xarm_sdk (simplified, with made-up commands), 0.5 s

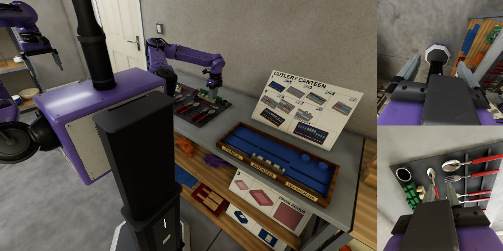R 84 -642 959, -1 0 -100, -2 100 0, 30. L 523 39 1182, 0 0 -100, 0 -100 0, 94. Base. Camera -465 210 1486, 52 -60 -60, -74 -67 3
right.set_servo_cartesian([84.1, -642.1, 958.9, 179.7, -0.3, -179.0])
right.set_gripper_position(271)
left.set_servo_cartesian([522.9, 38.6, 1182.3, -180.0, 0.0, 0.0])
left.set_gripper_position(850)
base.move(0.0, 0.0, 0.0)

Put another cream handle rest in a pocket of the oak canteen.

right.set_servo_cartesian([212.0, -702.2, 947.9, 180.0, -0.1, -178.9])
left.set_servo_cartesian([522.8, 38.6, 1182.1, -180.0, 0.0, 0.0])
base.move(-0.2, 0.0, 0.0)
